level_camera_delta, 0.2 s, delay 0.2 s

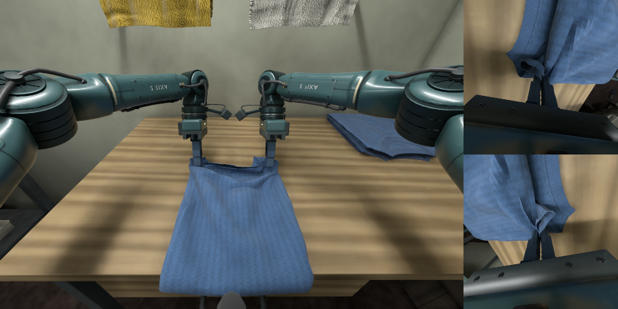R 108 303 398, 1 94 -34, -1 34 94, 5. L -97 303 401, 1 94 -35, 0 -35 -94, 4. Base. Head 0 35. Camera 1139, 0 57 82, 100 0 0

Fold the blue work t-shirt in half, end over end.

R505512508493500500502 L495513507492500501496
